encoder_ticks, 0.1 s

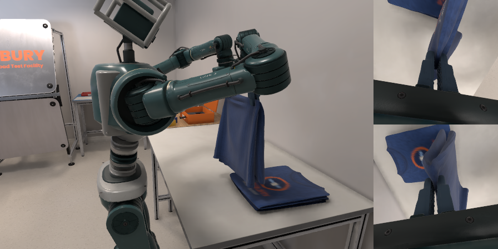R joints 109 37 -82 106 -81 100 161, 442 -132 420, 20 0 -98, -98 2 -20, 7. L joints 111 27 -85 100 -80 97 -17, 450 72 420, 21 -1 -98, -98 1 -21, 7. Torso joints 501. Base. Camera -27 -855 581, 28 92 -28, 96 -29 -1
3292,2474,1111,3253,1131,3189,3877,7,3310,2357,1082,3183,1133,3155,1852,7,501,0,0,2048

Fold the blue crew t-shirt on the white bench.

3332,2478,1081,3298,1183,3169,3919,4,3318,2383,1093,3237,1168,3172,1890,6,501,0,0,2048
